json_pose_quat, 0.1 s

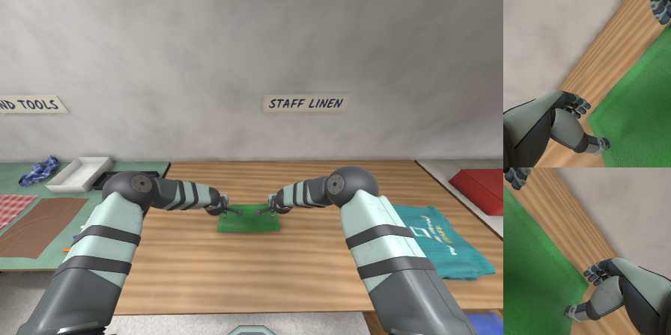R 602 -91 856, 2 0 -100, 100 4 2, 57, tips 13 4 105, 18 74 105, 3 74 105, -11 75 103. L 598 120 859, 3 1 -100, -100 -4 -3, 57, tips 13 -4 105, 18 -74 105, 3 -74 105, -11 -74 102. Base. Head 0 42. Camera 140 1 1534, 74 0 -67, 0 -100 0
{"right": {"position": [0.602, -0.091, 0.856], "rotation": [0.006, 0.694, 0.720, 0.005], "gripper": 0.057, "thumb": [0.013, 0.004, 0.105], "index": [0.018, 0.074, 0.105], "middle": [0.003, 0.074, 0.105], "ring": [-0.011, 0.075, 0.103]}, "left": {"position": [0.598, 0.120, 0.859], "rotation": [0.013, -0.721, 0.693, -0.009], "gripper": 0.057, "thumb": [0.013, -0.004, 0.105], "index": [0.018, -0.074, 0.105], "middle": [0.003, -0.074, 0.105], "ring": [-0.011, -0.074, 0.102]}, "base": [0.000, 0.000, 0.000], "head": [0.001, 0.732]}

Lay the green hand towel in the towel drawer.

{"right": {"position": [0.588, -0.092, 0.854], "rotation": [-0.001, 0.694, 0.720, -0.001], "gripper": 0.065, "thumb": [0.013, -0.001, 0.105], "index": [0.018, 0.079, 0.105], "middle": [0.003, 0.079, 0.105], "ring": [-0.011, 0.080, 0.103]}, "left": {"position": [0.584, 0.118, 0.857], "rotation": [0.006, -0.719, 0.695, -0.003], "gripper": 0.065, "thumb": [0.013, 0.000, 0.105], "index": [0.018, -0.079, 0.105], "middle": [0.003, -0.079, 0.105], "ring": [-0.010, -0.080, 0.102]}}
